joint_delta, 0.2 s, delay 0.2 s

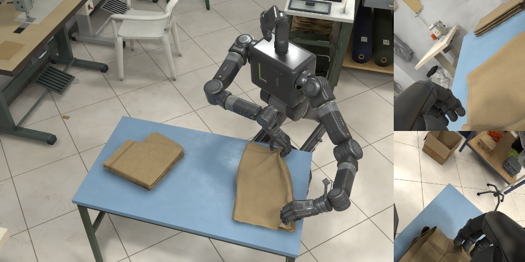R joints 86 -15 -86 85 89 -72 -30, 284 230 65, 10 -13 -99, -60 78 -16, 36, tips 15 23 124, 21 74 125, 4 74 125, -13 71 121, -28 73 109. L joints 37 59 0 62 103 -77 -69, 534 519 65, 24 -23 -94, -69 65 -33, 34, tips 15 -23 124, 21 -72 125, 4 -72 125, -13 -72 122, -28 -74 109. Torso joints 172. Base. Camera 1492 1056 1565, -47 -54 -70, -75 66 -1

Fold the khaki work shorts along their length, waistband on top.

R560562498565526564600504t500496500i500501500m500500500r500504500l500503500 L469561500594471520638506t500503500i500498500m499498500r500497500l500497500 B500500500
